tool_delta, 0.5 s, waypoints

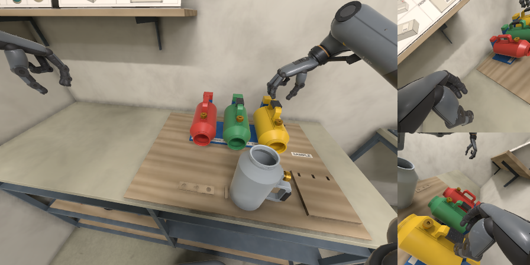R 316 236 484, -4 100 1, -98 -4 19, 40, tips 17 19 123, 26 75 124, 6 75 124, -13 40 67. L -406 149 372, 0 100 0, -34 0 -94, 39, tips 17 -19 123, 26 -74 124, 6 -75 124, -13 -40 67. Base. Head -5 41. Camera 487, 0 66 75, 100 0 0

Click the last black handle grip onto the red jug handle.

R456462503501500540501t500500500i500500500m500500500r500500500 L500500500500500500501t500500500i500500500m500500500r500500499 B500500500 E500500
